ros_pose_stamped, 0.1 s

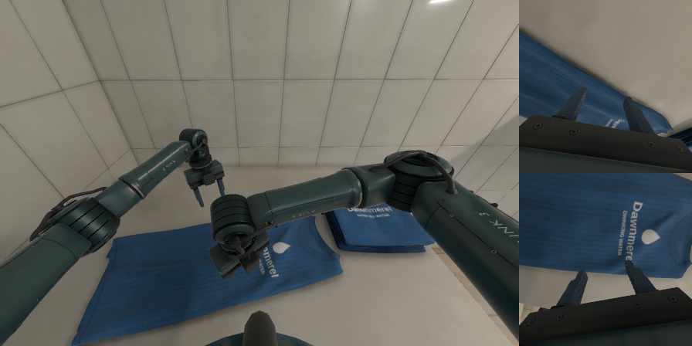R 346 34 916, 18 -5 -98, 57 -81 15, 66. L 576 162 908, -11 -12 -99, 56 -83 4, 66. Base. Head 0 36. Camera 116 0 1348, 81 0 -59, 0 -100 0
right_pose: {position: {x: 0.3459, y: 0.0338, z: 0.9165}, orientation: {x: 0.948, y: 0.305, z: 0.081, w: 0.051}}
right_gripper: {position: 0.0664}
left_pose: {position: {x: 0.5757, y: 0.1616, z: 0.9083}, orientation: {x: 0.954, y: 0.288, z: -0.069, w: 0.044}}
left_gripper: {position: 0.0655}
base: {forward: 0.0000, left: 0.0000, turn_left: 0.000}
head: {pan: 0.002, tilt: 0.629}

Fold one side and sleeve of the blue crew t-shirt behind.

right_pose: {position: {x: 0.3322, y: 0.0546, z: 0.9125}, orientation: {x: 0.963, y: 0.258, z: 0.075, w: 0.035}}
left_pose: {position: {x: 0.5626, y: 0.1525, z: 0.9032}, orientation: {x: 0.965, y: 0.239, z: -0.102, w: 0.036}}
base: {forward: -0.0002, left: 0.0000, turn_left: 0.000}
head: {pan: 0.003, tilt: 0.629}
